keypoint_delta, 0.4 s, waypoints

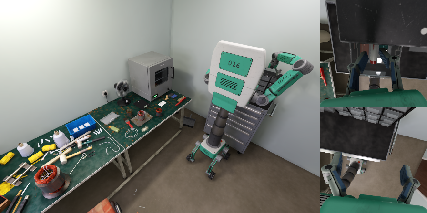R 1195 709 1492, 18 97 18, 73 0 -69, 116. L 1141 844 1765, 11 97 21, 88 0 -47, 28. Base. Camera 1351, 0 61 79, 100 1 0

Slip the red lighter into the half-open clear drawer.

L499471499500501501500501501 B500500500
